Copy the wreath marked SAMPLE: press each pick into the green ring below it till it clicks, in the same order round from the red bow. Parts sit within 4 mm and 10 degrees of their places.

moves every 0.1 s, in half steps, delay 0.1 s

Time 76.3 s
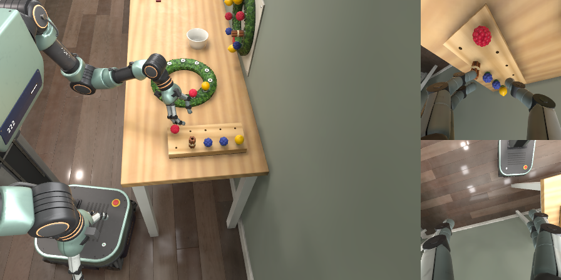C556 R439678292500600500508500600126t500425646i512574647m488574647e379571273 L486728429545586475549499587050t500534646i512467647m488467647e387709455

L486508467
L493504483
hold
hold
hold
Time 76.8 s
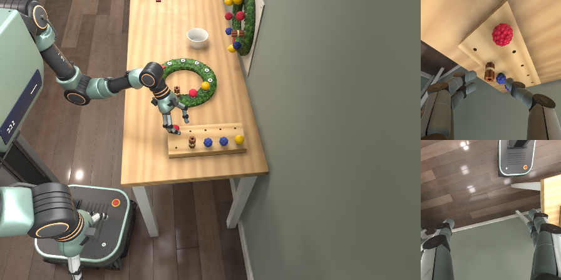C556 R439678292500600500508500600126t500425646i512574647m488574647e379571273 L483730421543586473553500585050t500534646i512467647m488467647e385711445

L511504491t500498500i500501500m500501500
L526514481t500492498i500506499m500506499
L539530471502502499500t500496500i500503500m500503500
L542542469t500493498i500505499m500505499
L534552474t500486497i500511498m500511498
L519554485t500498500i500502500m500502500
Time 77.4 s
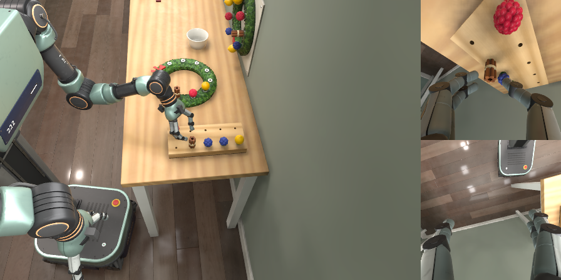C556 R439678292500600500508500600126t500425646i512574647m488574647e379571273 L491736416543586473554500584040t500528645i512471646m488471646e390710438

L504546495t500505502i500498501m500498501
L498532501499500498500
L497516502t500505501
hold
hold
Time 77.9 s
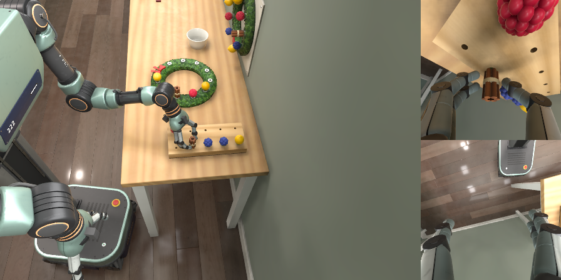C556 R439678292500600500508500600126t500425646i512574647m488574647e379571273 L493747414544586472554500584039t500529646i512472647m488473646e390710436

hold
hold
L499500503t500495500i500504500m500504500
Li500505500m500505500
Lt500495500i500505500m500505500
